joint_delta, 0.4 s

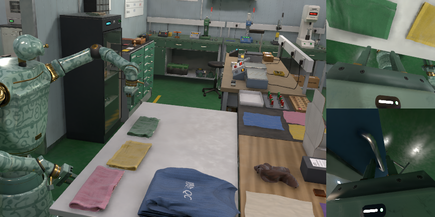R joints 60 55 -103 113 -14 -42 33, 471 -164 708, 69 43 -58, -64 -1 -77, 30. L joints 133 35 -133 78 -84 88 3, 587 284 978, -1 -1 -100, 0 -100 1, 54. Torso joints 249. Base. Camera 1112 -1409 1599, -18 92 -34, 98 21 5

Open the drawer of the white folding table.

R500479504474504507499500 B500500500
